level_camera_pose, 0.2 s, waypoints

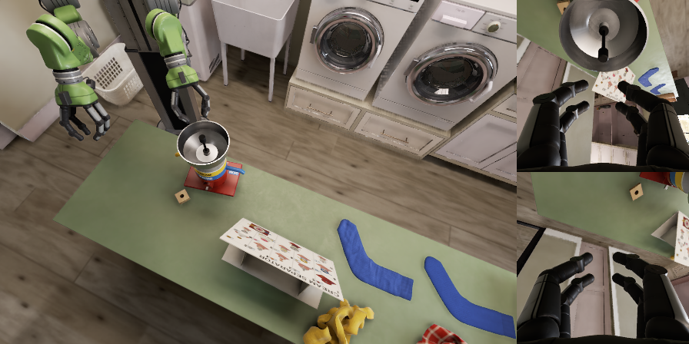R -477 627 418, 1 86 -51, 100 0 1, 28, tips 19 -22 147, 18 22 146, -18 22 146, -18 -22 146. L -185 649 511, 26 76 -59, 92 0 40, 42, tips 18 29 147, 18 -29 146, -18 -29 146, -18 29 147. Base. Camera 1080, 3 90 43, 100 -3 0
R381657355501586449600500501028t500500500i500500500m500500500r500500500 L454662378526576441592500540042t500500500i500500500m500500500r500500500 B500500500

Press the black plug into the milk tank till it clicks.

Ri500501500 L454660378525577441592500540042
